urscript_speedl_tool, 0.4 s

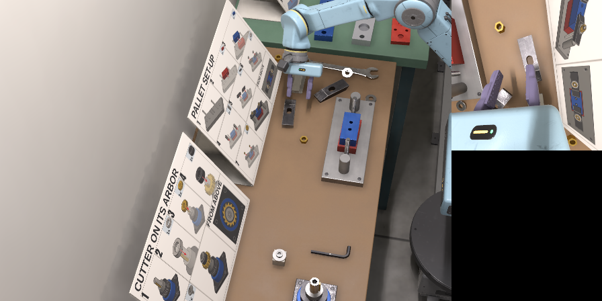R 73 1547 1313, -14 77 -62, -98 1 22, 42. Base. Camera 1617, -6 81 59, 100 7 0

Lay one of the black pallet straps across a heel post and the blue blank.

speedl(in_tool([-0.003, 0.052, 0.047, 0.10, -0.08, -0.14]), a=5)
rq_move(105)
set_base([0.000, 0.000, 0.000])
